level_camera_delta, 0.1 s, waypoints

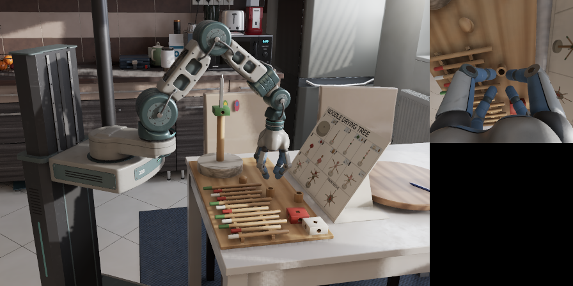R 201 587 1344, 0 100 1, 73 0 -69, 34, tips 0 -27 156, 26 0 156, 0 26 155, -27 0 156. Base. Camera 1439, 0 34 94, 100 -1 0

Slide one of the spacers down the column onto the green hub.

R500505501500500499507t500497501i505500502m500504502r497500502 B500500501
